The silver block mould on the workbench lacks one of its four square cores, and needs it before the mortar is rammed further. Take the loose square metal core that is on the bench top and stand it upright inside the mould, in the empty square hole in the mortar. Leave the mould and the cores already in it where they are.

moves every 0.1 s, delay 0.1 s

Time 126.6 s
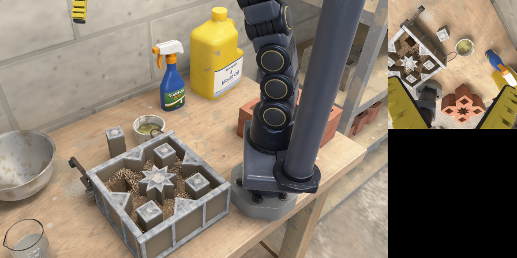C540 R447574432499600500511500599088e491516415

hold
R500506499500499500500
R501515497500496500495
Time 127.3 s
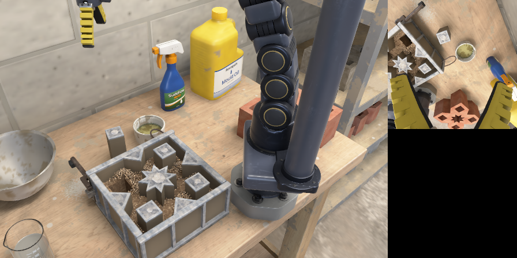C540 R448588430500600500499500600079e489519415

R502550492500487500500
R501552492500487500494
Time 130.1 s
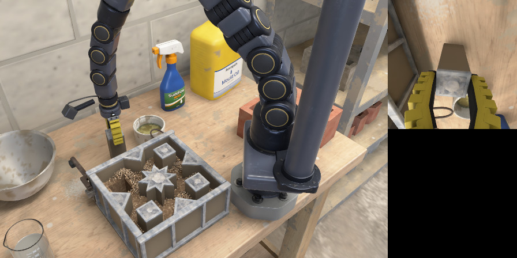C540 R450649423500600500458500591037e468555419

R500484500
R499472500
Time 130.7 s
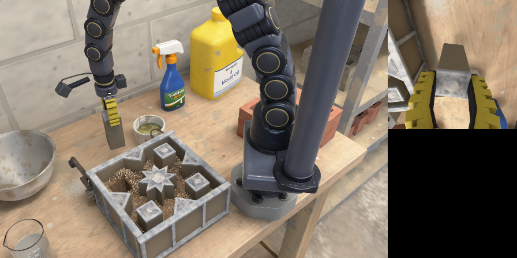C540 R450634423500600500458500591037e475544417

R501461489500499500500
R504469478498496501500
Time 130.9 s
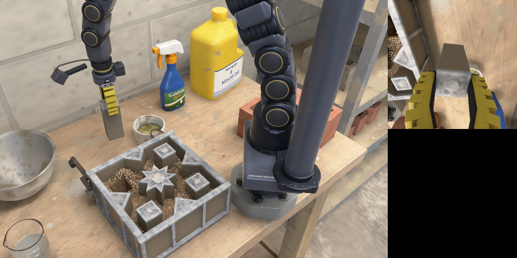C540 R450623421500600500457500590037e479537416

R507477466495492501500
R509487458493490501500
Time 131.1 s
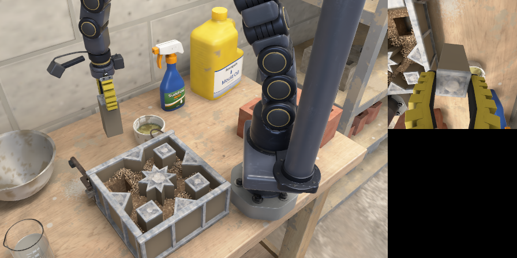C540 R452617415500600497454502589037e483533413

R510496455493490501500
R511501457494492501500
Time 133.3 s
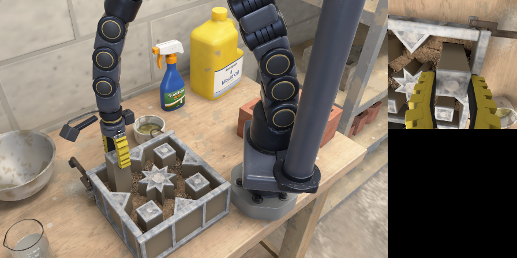C540 R459636389499599489437508577037e478542400

R499504493507500500500
hold
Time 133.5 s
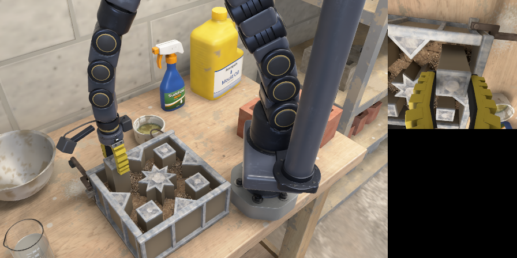C540 R458637387500600498437501577037e477543390

R500499499500500500500
hold
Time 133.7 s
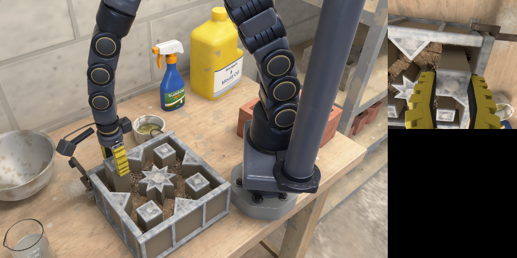C540 R458638386500600500437500577037e477544388

hold
hold
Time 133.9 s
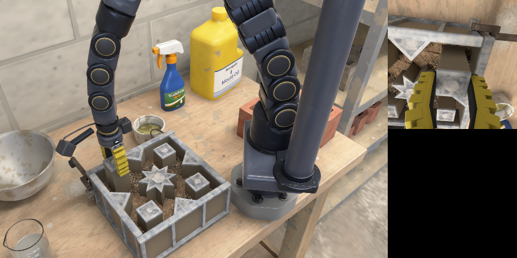C540 R458638386500600500437500577037e476544388

hold
hold
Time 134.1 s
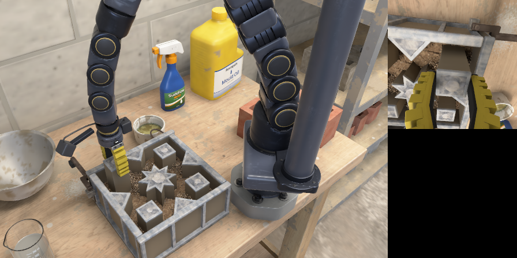C540 R458638386500600500437500577037e476544388

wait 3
R501500500
R501508500
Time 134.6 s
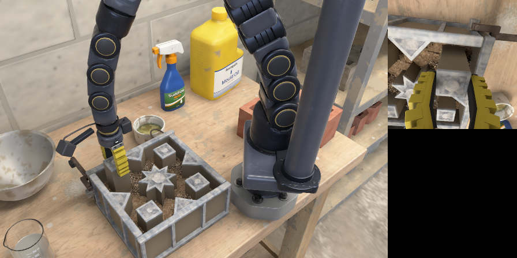C540 R458638386500600500437500577037e476544388

R501515500
R501517500
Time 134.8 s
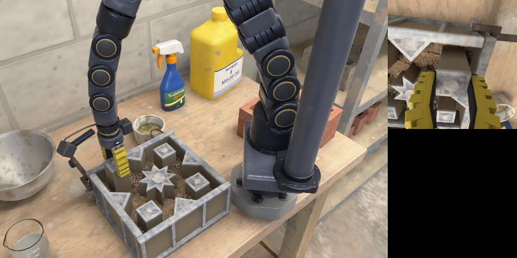C540 R458639386500600500437500577037e476545388

R500515500
R500512500
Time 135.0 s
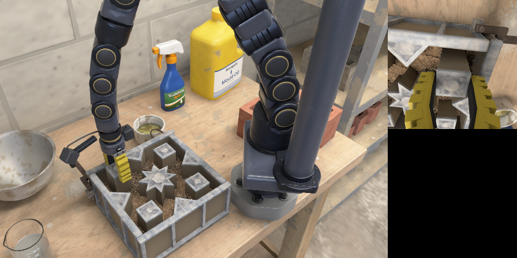C540 R459644386500600500437500577037e474548388

R501510500
hold
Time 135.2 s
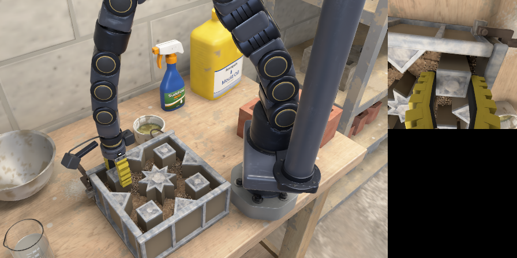C540 R458646386500600500437500577037e472551388

hold
hold
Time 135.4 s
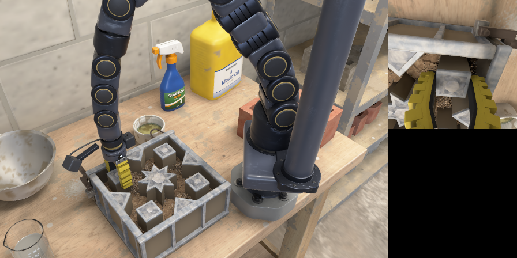C540 R459648386500600500437500577037e471552387

hold
hold
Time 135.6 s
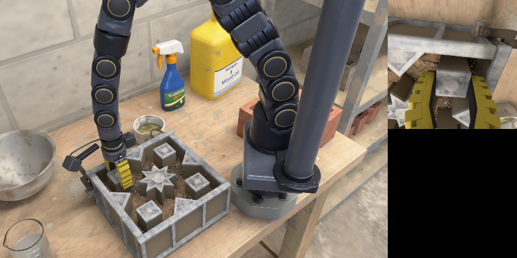C540 R459648386500600500437500577037e471552387

R500502500500500499514
R500502500500500499504
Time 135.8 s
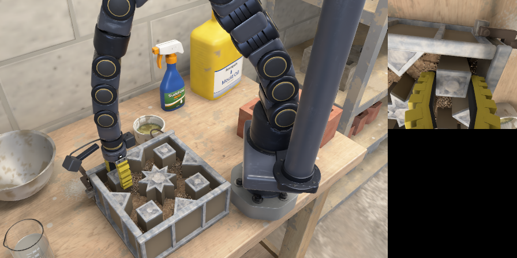C540 R459648386500600500437500577037e471552387

hold
hold
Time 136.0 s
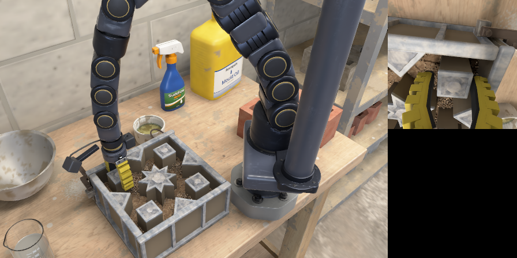C540 R459648386501600500437501577047e471552387

hold
hold
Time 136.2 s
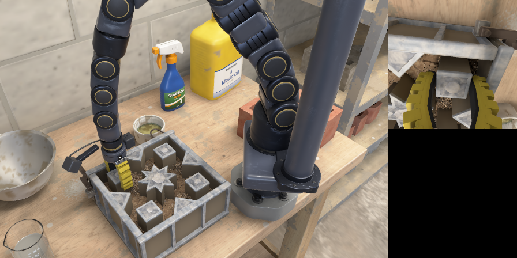C540 R459648386501600500437500577041e471552387

R500498500
R500491500
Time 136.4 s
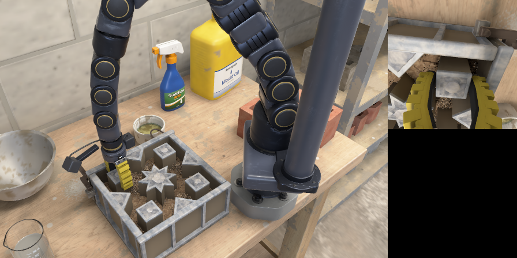C540 R459648386501600500437500577041e471552387

R500482500500500500522
R500473500
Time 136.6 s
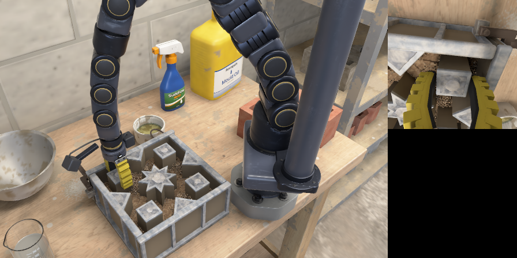C540 R459648386501600500437500577041e472551388

R500465500500500500535
R499459500
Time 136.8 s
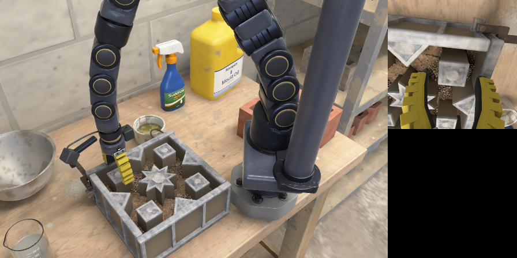C540 R459641386501600500437500577063e475546388

R499458500500500500510
R500465500
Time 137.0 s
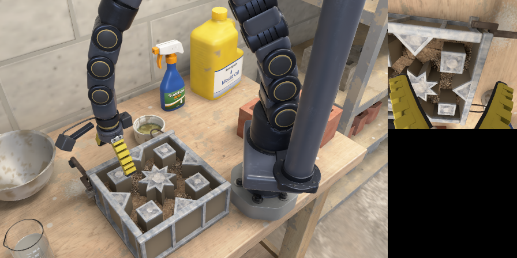C540 R459634386500600500437500577080e480539389

R500476499
R499488499
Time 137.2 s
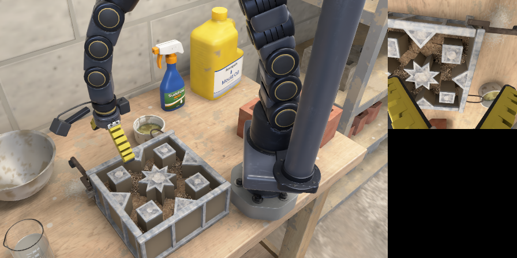C540 R459624386500600500437500577088e484534389

R499497500
hold
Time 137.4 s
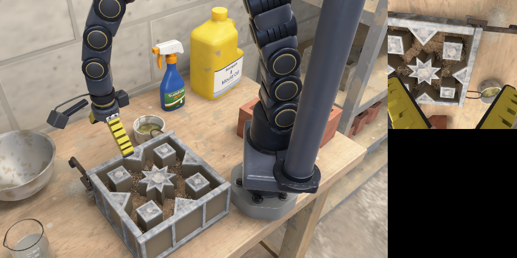C540 R458621386500600500437500577088e486532389

hold
hold
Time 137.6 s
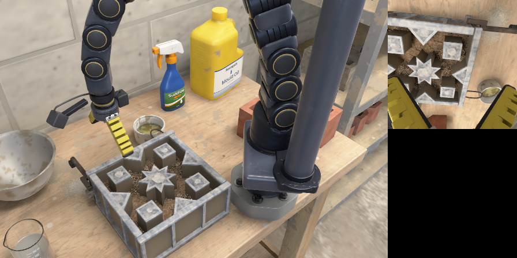C540 R458621386500600500437500577088e486532389

hold
hold
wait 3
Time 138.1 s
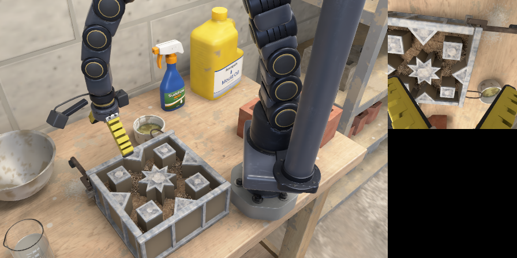C540 R458621386500600500437500577088e486532389

hold
hold
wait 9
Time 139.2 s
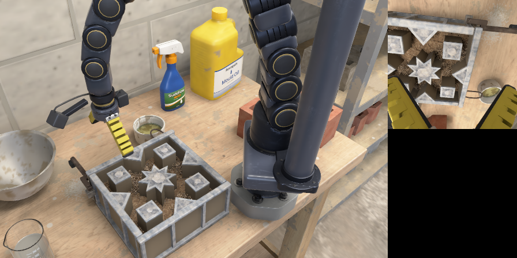C540 R458621386500600500437500577088e486532389

hold
hold
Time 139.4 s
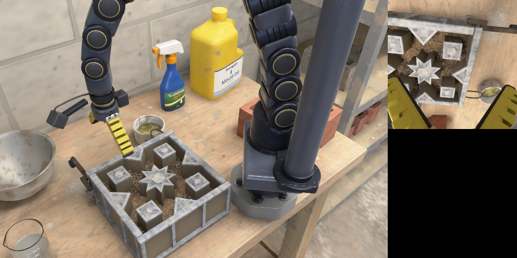C540 R458621386500600500437500577088e486532389

done
